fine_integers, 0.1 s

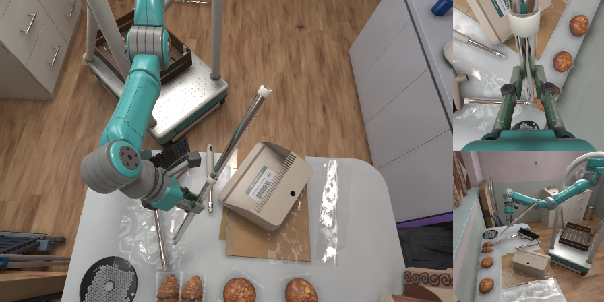R 978 -452 244, 44 34 -83, 89 -26 36, 17. Camera 1095 -510 856, -25 31 -92, 69 72 6
97783,-45155,24419,23135,18934,9002,1738

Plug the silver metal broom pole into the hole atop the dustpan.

99784,-41725,25447,24339,17487,10620,59
